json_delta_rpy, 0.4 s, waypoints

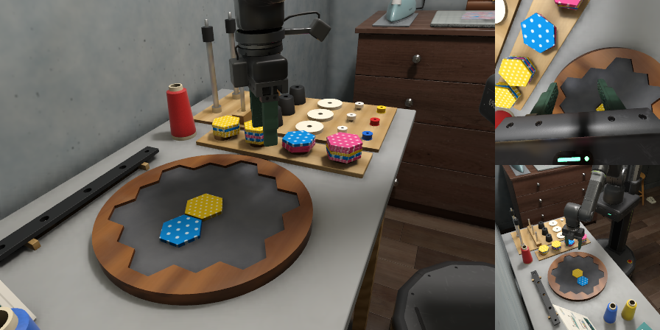R 598 92 96, 0 0 -100, -32 95 0, 64. Camera 556 608 334, 12 -85 -51, -99 -10 -7

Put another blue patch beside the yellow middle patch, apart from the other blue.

{"arm": {"position": {"x": -47.6, "y": -69.8, "z": -17.3}, "rotation": {"roll": -0.1, "pitch": 0.3, "yaw": -8.1}}}
